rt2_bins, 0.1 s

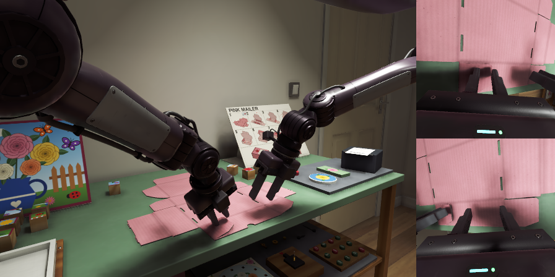R 386 -94 51, 31 27 -91, 1 -96 -29, 56. L 385 46 28, 31 -42 -85, -1 -90 44, 23. Base. Camera -93 346 323, 85 -49 -17, -50 -86 -3

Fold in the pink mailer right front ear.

0 129 114 125 117 129 128 80 128 128 128 128 128 128 200 128 128 128
